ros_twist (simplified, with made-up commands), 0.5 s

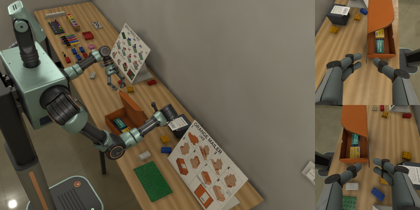R 549 -179 966, 2 62 -79, 100 1 3, 26, tips 0 -22 145, 12 21 146, -12 21 147. L 546 163 966, 3 -62 -79, -100 -1 -4, 25, tips 0 22 145, 12 -21 147, -12 -21 146. Base. Camera -148 -1055 2158, 47 55 -69, 80 -60 6

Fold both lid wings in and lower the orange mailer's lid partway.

right_twist: {linear: {x: 0.002, y: 0.041, z: -0.053}, angular: {x: 0.00, y: 0.03, z: -0.02}}
right_gripper: {position: 0.011}
right_thumb: {thumb_x: 0.000, thumb_y: 0.012, thumb_z: 0.000}
right_index: {index_x: 0.000, index_y: -0.013, index_z: 0.000}
right_middle: {middle_x: 0.000, middle_y: -0.014, middle_z: 0.000}
left_twist: {linear: {x: 0.007, y: -0.042, z: -0.053}, angular: {x: -0.01, y: 0.02, z: 0.00}}
left_gripper: {position: 0.010}
left_thumb: {thumb_x: 0.000, thumb_y: -0.014, thumb_z: 0.000}
left_index: {index_x: 0.000, index_y: 0.014, index_z: 0.000}
left_middle: {middle_x: 0.000, middle_y: 0.011, middle_z: 0.000}
cmd_vel: {linear: {x: 0.000, y: 0.000}, angular: {z: 0.000}}
